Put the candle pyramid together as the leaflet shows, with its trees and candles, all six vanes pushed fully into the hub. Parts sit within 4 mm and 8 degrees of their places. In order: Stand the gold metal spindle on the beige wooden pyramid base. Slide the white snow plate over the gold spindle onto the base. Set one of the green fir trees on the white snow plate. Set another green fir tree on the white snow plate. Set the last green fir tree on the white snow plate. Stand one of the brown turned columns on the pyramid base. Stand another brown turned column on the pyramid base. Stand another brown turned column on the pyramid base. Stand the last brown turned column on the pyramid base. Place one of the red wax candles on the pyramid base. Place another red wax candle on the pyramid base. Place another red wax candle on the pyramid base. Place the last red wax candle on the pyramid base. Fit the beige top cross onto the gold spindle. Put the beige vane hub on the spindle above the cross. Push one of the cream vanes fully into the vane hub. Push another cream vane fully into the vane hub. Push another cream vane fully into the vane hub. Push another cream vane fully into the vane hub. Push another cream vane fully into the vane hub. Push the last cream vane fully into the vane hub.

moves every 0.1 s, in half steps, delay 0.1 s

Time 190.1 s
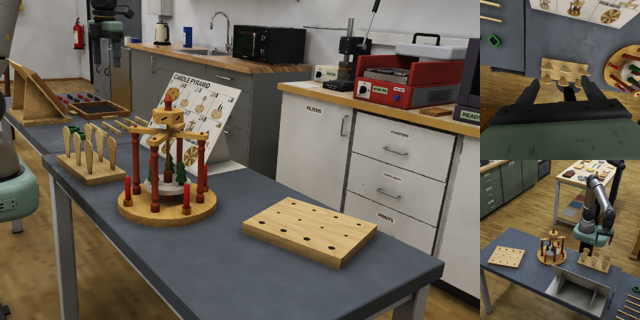C519 R400545603501600500580499440084e379466517

R511500483 B500510500
R511500485 B500510500
R515498483 B500511500
R515500481 B500511500
R511500483 B500511500
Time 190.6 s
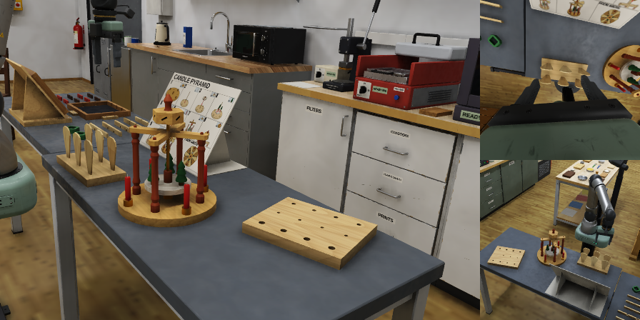C519 R400545603501600500580499440084e374465519

R513500481 B500511500
R517500481 B500512500
R515500481 B500513500
R515500481 B500513500
R515500479 B500512500
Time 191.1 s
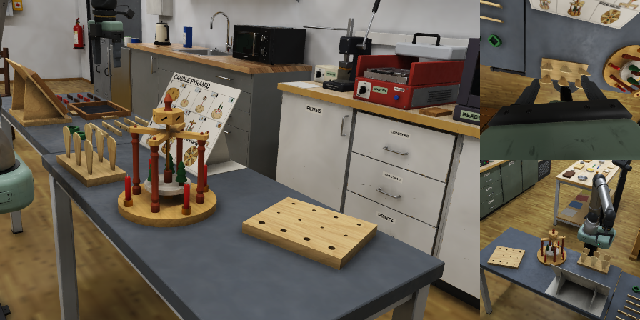C519 R400545603501600500580499440084e368464521

R515500479 B500513500
R517500479 B500513500
R517500479 B500514500
R517500477 B500514500
R515500479 B500514500
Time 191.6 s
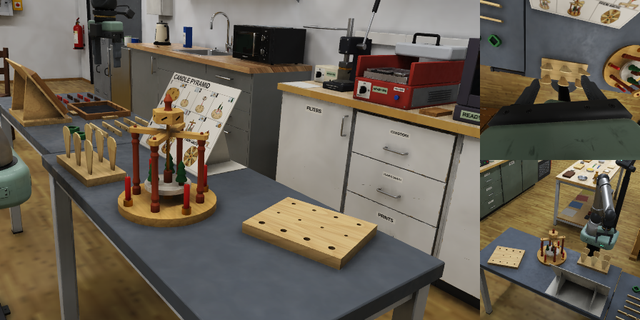C519 R400545603501600500580499440084e361463525

R517500479 B500514500
R519500477 B500515500
R519500475 B500515500
R517500475 B500515500
R519500475 B500515500
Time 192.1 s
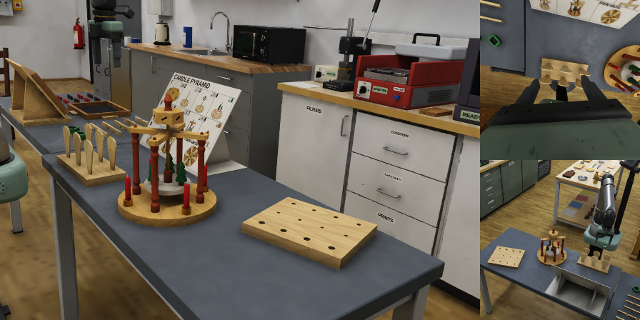C519 R400545603501600500580499440084e353463529

R519500477 B500516500
R519500477 B500516500
R519500475 B500516500
R519500473 B500516500
R519500475 B500516500
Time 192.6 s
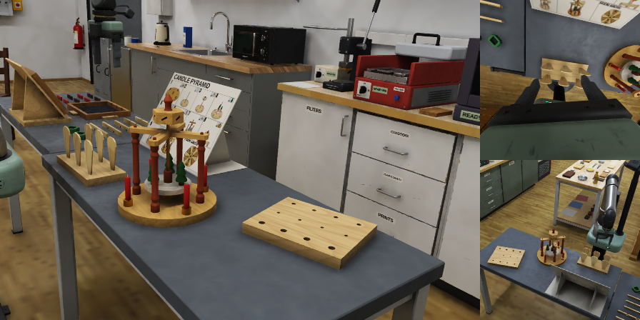C519 R400545603501600500580499440084e348462533

R519500475 B500516500
R521500473 B500516500
R521500473 B500517500
R521500475 B500517500
R521500475 B500517500
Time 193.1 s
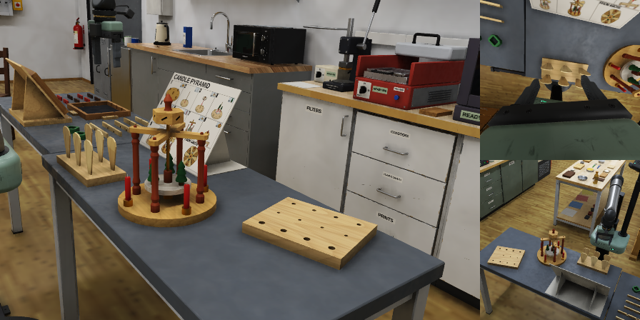C519 R400545603501600500580499440084e339462540

R521500473 B500517500
R521500473 B500517500
R521500473 B500517500
R523500473 B500518500
R521500473 B500518500
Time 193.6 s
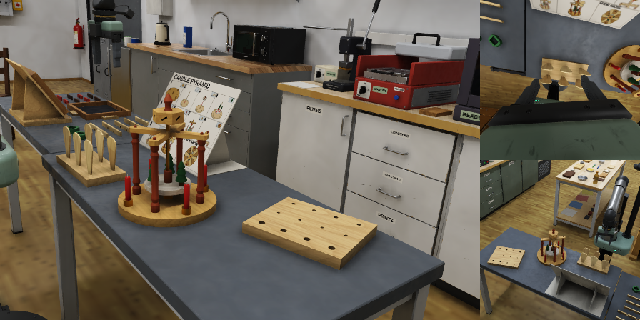C519 R400545603501600500580499440084e333462547

R521500473 B500517500
R520500471 B500517500
R521500473 B500518500
R521500475 B500518500
R523500473 B500518500
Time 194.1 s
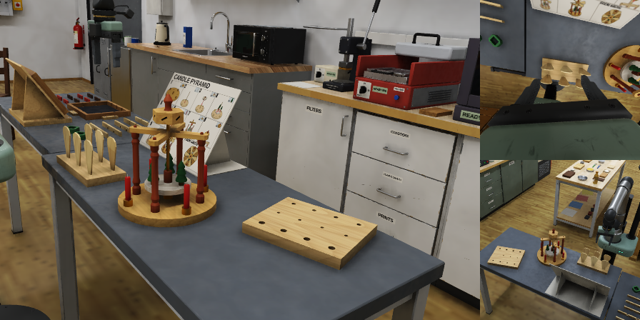C519 R400545604501600500580499440084e328462554

R522500471 B500517500
R521500473 B500517500
R520500471 B500518500
R520500471 B500518500
R521500473 B500518500
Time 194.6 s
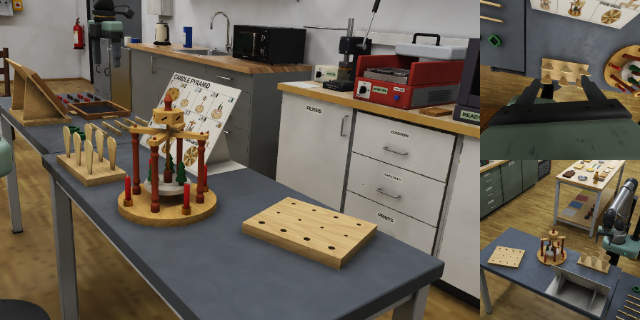C519 R400545604501600500580499440084e324462559

R523500473 B500518500
R521500473 B500518500
R521500473 B500517500
R520500471 B500517500
R521500473 B500517500
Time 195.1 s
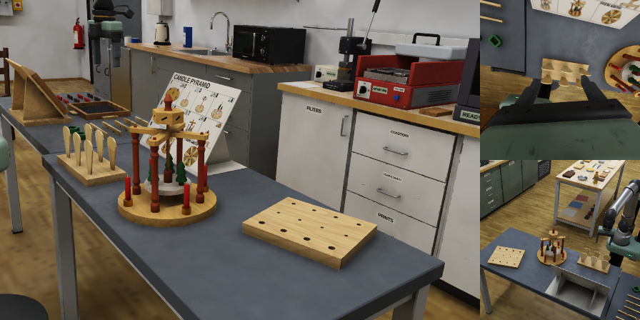C519 R400545604501600500580499440084e320462568

R521500475 B500517500
R523500473 B500517500
R521500473 B500518500
R519500473 B500518500
R519500473 B500517500
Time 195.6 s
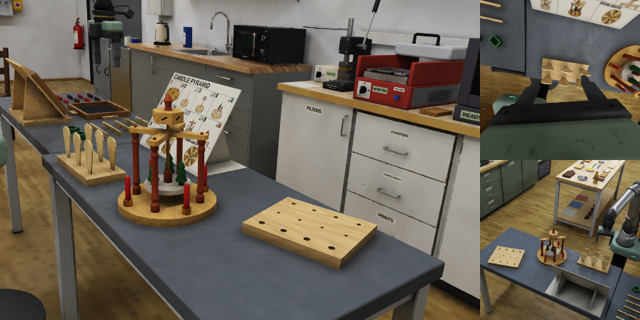C519 R400545604501600500580499440084e317463573

R521500473 B500516500
R521500475 B500516500
R519500475 B500517500
R519500473 B500517500
R519500475 B500516501
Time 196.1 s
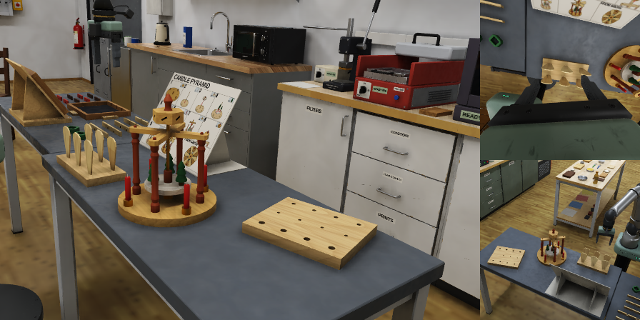C519 R399545604501600500580499440084e314463581

R521500475 B500516501
R521500475 B500516500
R519500477 B500516499
R519500475 B500515500
R517500475e513504487 B500515500
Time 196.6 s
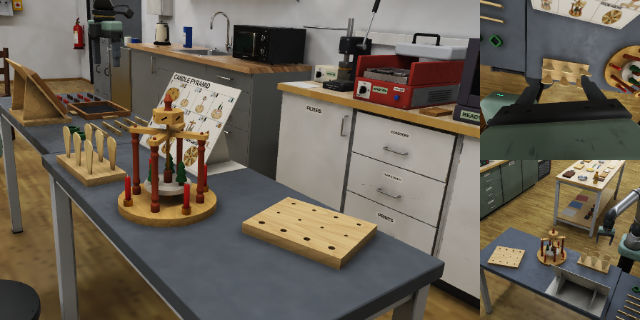C519 R399545604501600500580499440084e313464587

R517500477 B500515500
R519500477 B500515500
R519500479 B500514500
R517500477 B500514500
R517500477 B500514500
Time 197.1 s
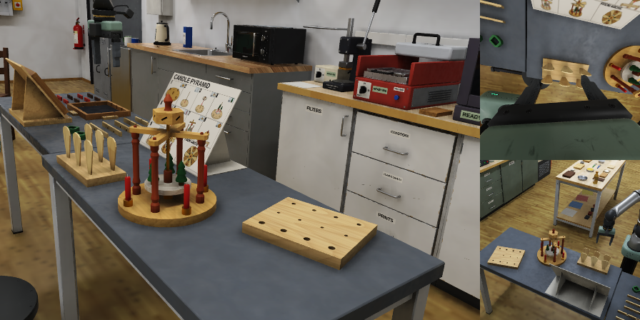C519 R399545604501600500580499440084e312465590

R515500479 B500514500
R515500479 B500514500
R517500479 B500513500
R517500481 B500513500
R515502479 B500513500
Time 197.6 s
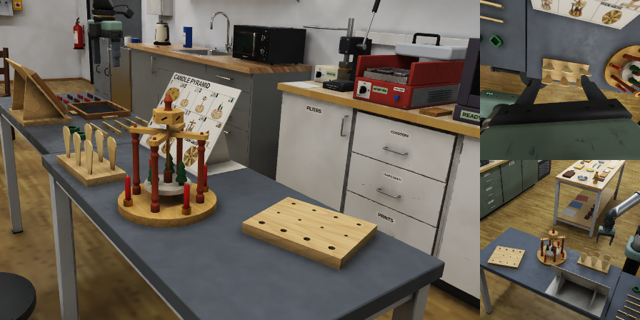C519 R399545604501600500580499440084e311466595

R513500479 B500512500
R515500479 B500512500
R515500481 B500512500
R513500483 B500512500
R513500483 B500511500
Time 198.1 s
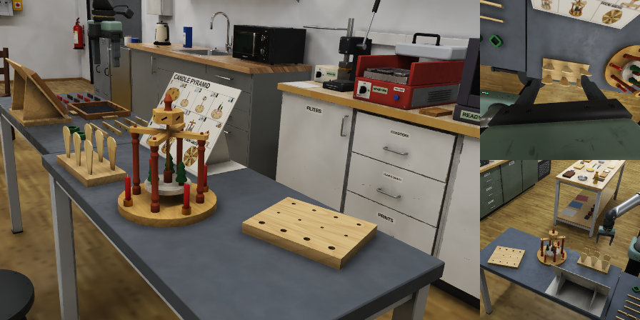C519 R399545604501600500580499440084e310467599

R513502483 B500511500
R513500485 B500510500
R511498485 B500510500
R511500483 B500510500
R511500483 B500510500
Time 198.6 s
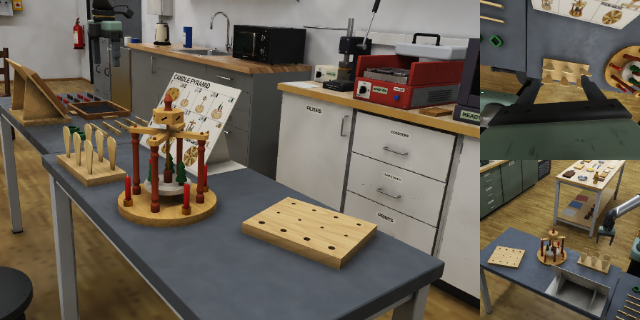C519 R399545605501600500580499440084e310469602

R511500485 B500509500
R511502485 B500508500
R511500487 B500508500
R509500487 B500508500
R509500487 B500508500
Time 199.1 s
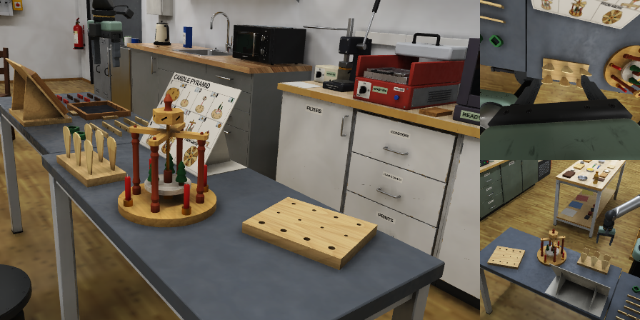C519 R399545605501600500580499440084e310470604

R509500489 B500507500
R508500492 B500507500
R507500490 B500507500
R507500490 B500506500
R506500492 B500505500
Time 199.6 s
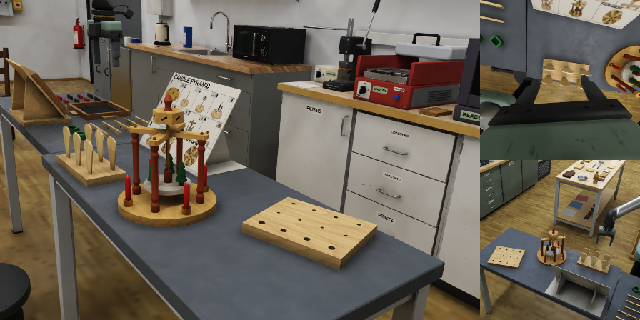C519 R399545605501600500580499440084e309471606

R506500492 B500505500
R506500492 B500505500
R506500492 B500505500
R506500492 B500504500
R504500496 B500504500
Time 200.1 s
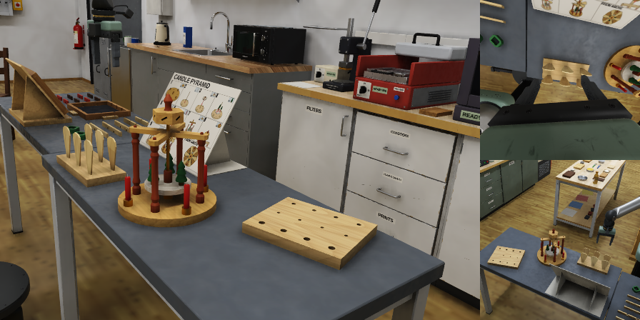C519 R399545605501600500580499440084e309472607

R504500496 B500503500
R504500496 B500503500
R504500496
R502500496 B500502500
R502500498
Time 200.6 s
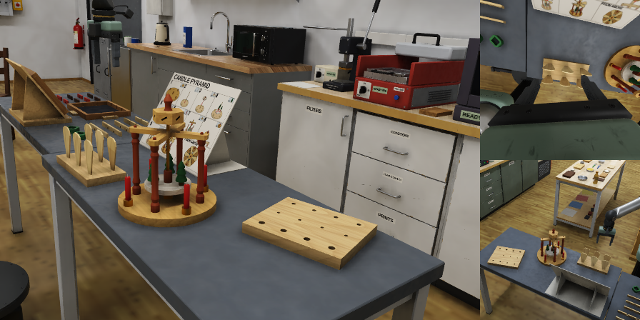C519 R399545605501600500580499440084e309472608

B500501500
R502500500
B500501500
R500500498
hold
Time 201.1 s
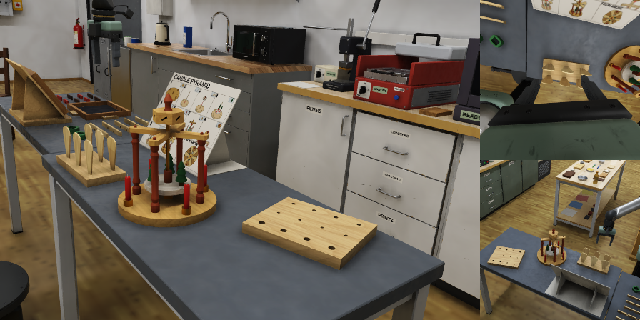C519 R399545605501600500580499440084e309472608

hold
hold
hold
R502486494500496500460
R505474488500490500460
R509486475500480500460
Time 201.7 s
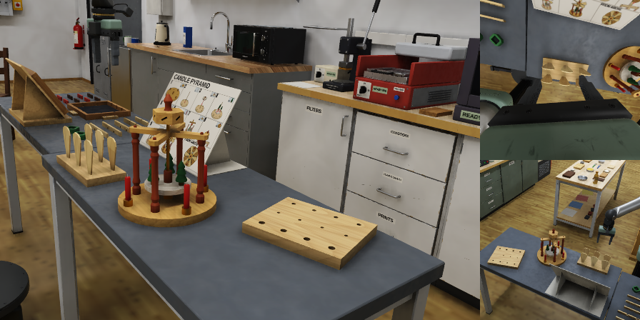C519 R399542603501600500582499443045e309472608

R512506465500470500485
R514522459500466500500
R514532459500464500500
R514540459500462500500
R514544459500462500500
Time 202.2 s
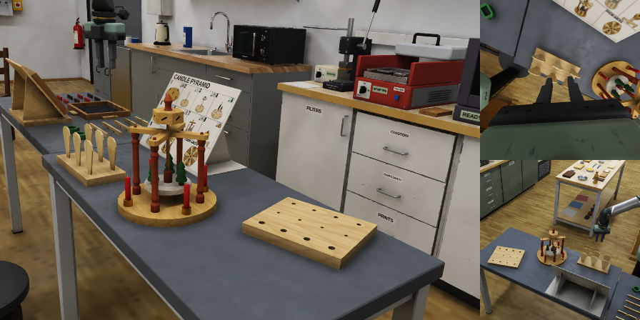C519 R403549593501600501596499472030e314476602

R512544461498464500500
R512546463498464500500
R512548465500464500500
R512550465500464500500
R512550467500464500500
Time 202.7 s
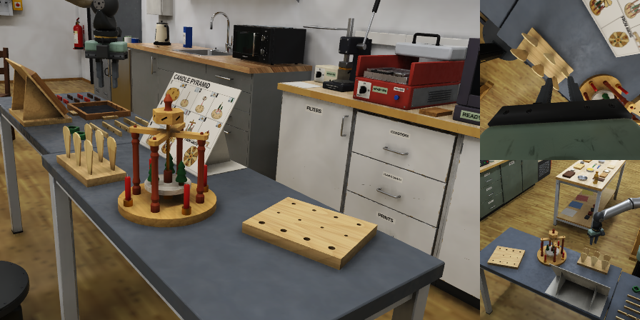C519 R406562583500600500600500507030e319481596

R510552469500464500500
R510552469500464500500
R510552471500462500500
R511554473500462500500
R509554473500464500500
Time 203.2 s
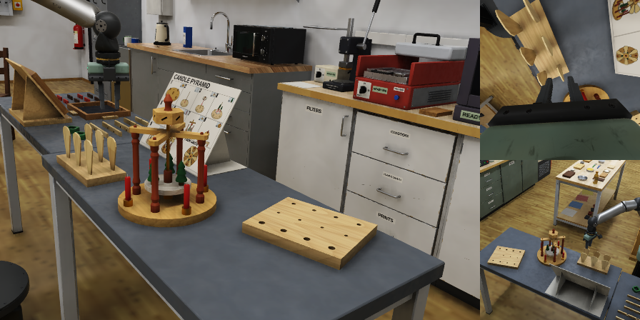C519 R409576575499600501591500542030e325488588

R507554478500466498500
R505552482500468498500
R503548488498476500500
R504542492498486500500
R502524498500494500500
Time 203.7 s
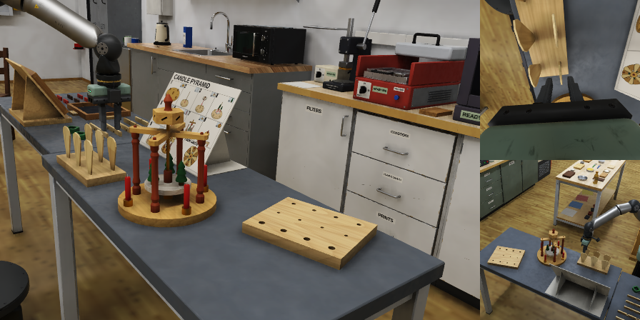C519 R411590570500600500578500563030e329495583

hold
R500500500
hold
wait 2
R500514502
R500530502500500498500
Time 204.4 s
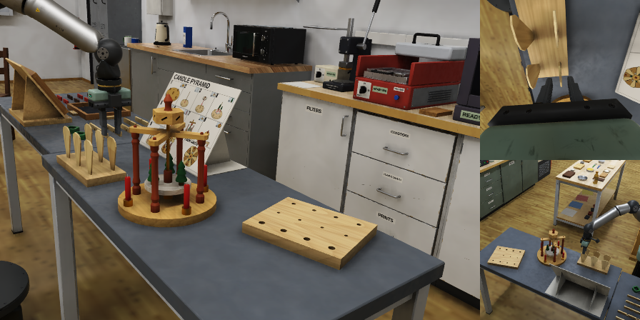C519 R411591570500600500577500563030e330495583

R500540502
R500540502
R500538502
R500530500
R500516500
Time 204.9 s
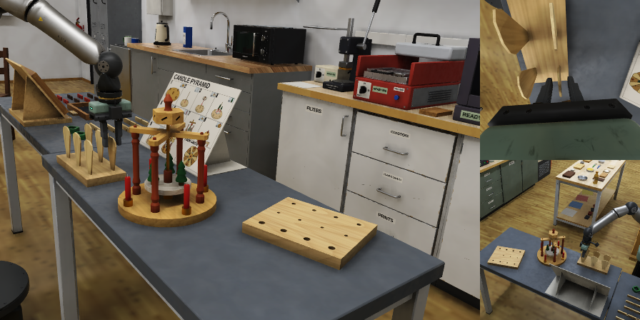C519 R411602570500600500577500564030e333499582

hold
hold
R500500500500500500470
hold
hold
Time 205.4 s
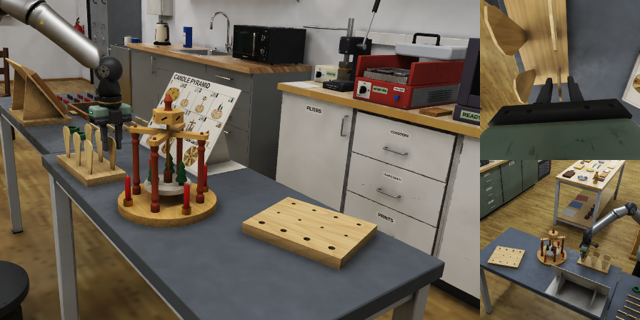C519 R411603571500600500577500563007e333499582

hold
hold
hold
R500480500
R500460500500500498500
R500444500497498490500
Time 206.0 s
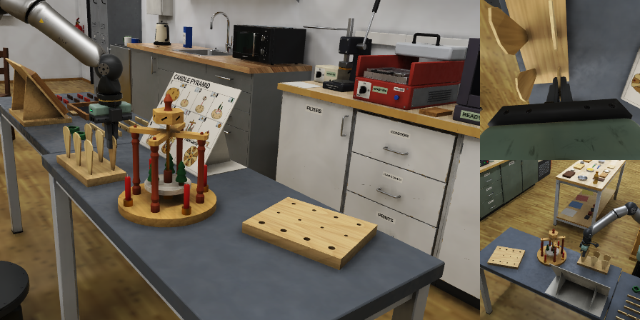C519 R411598571501600500577499564004e331497582

R504440500495496480500
R504438500494494472500
R504444498496496466500
R504446500496498462500
R504446500496498462500
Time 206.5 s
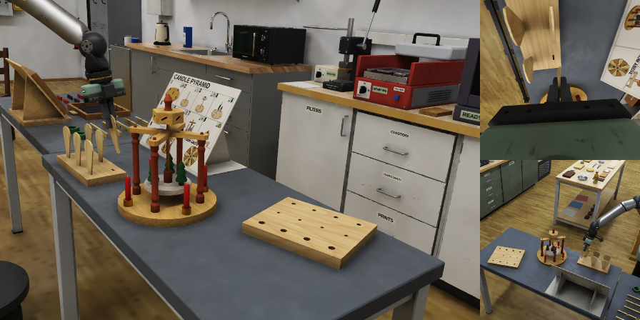C519 R412583570528596496572482566004e317483585

R502448500498500462500
R498450498500504462500
R496450500500506464500
R494454498500506464500
R494462492500508464500
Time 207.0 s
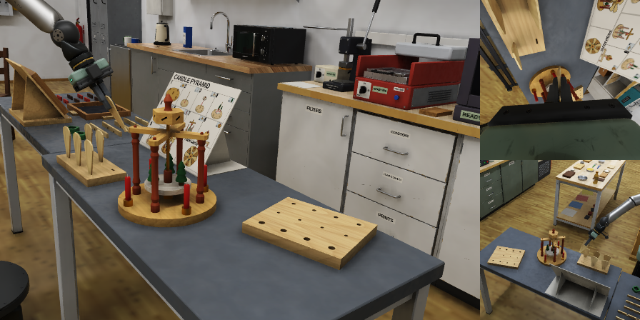C519 R411569570559580493564459565004e301473588

R495472484502512464500
R505486480502514464500
R516498471500514464500
R524504469500516466500
R528504468500518468500
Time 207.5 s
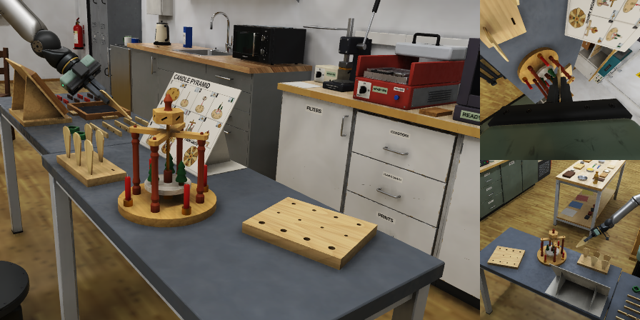C519 R414565564581557484554438556004e299473586

R528504468500520468500
R530504468498520468500
R530500468498522468500
R532498468498522468500
R530498468496524470500
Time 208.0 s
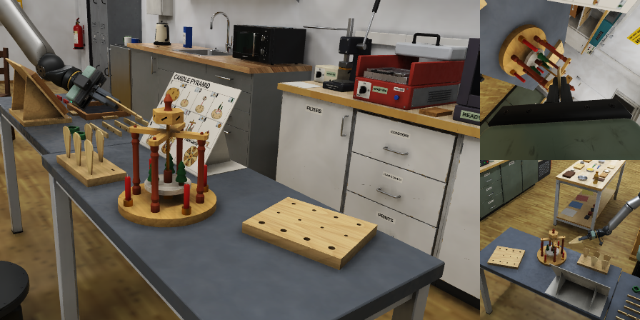C519 R422566555589530467543423547004e310480583

R528498468496524470500e549540483
R529496472496526470500e549542483
R528498470496526472500
R532496470495524476500
R534496468495522480500
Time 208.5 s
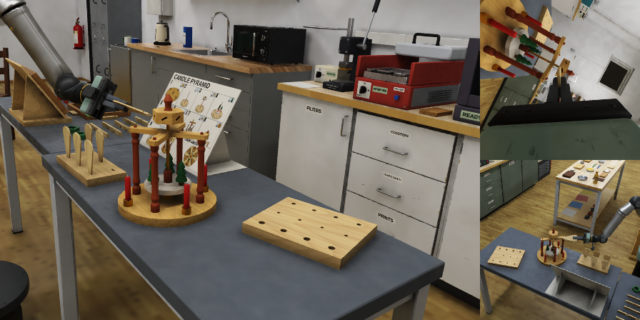C519 R430565547584506446533415541004e324491580

R529498472497514486500
R523500483
R511500489
R504500498500500500500
hold
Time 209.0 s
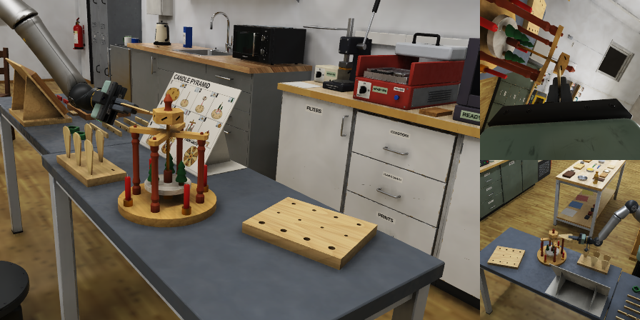C519 R435565542580500440530414540004e329496580

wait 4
R502496500
R506494498e498502492
R506496496e498504492
R506500494
R508500496
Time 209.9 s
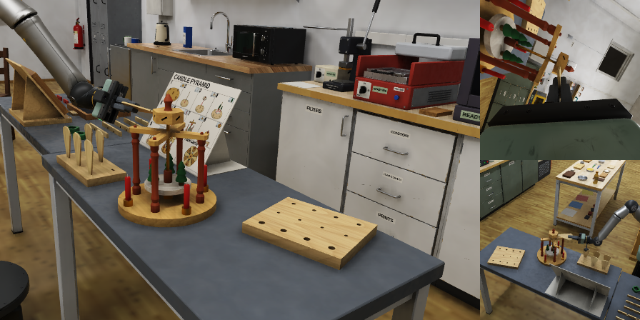C519 R436564541580500440530414540004e329497579

R510500493
R512500491
R513500489
R513500489
R514500491
